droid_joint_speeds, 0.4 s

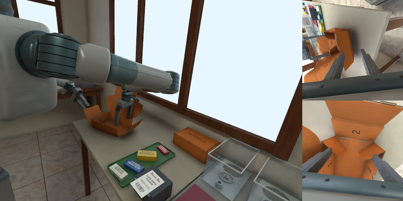R joints 77 33 -100 103 77 -67 -15, 566 -95 92, 2 17 -99, -100 5 -1, 128. L joints 68 56 -99 79 146 -57 -15, 583 271 105, -6 -81 -59, 7 58 -81, 50. Torso joints 773. Base. Camera -207 -639 556, 87 38 -31, 42 -91 7

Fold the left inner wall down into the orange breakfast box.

[0.00, 0.00, 0.00, 0.00, 0.00, 0.00, 0.00, 0.00, -0.19, -0.03, 0.23, -0.07, -0.12, -0.05, 0.04, 0.61, 0.002, 0.000, 0.000, 0.000]
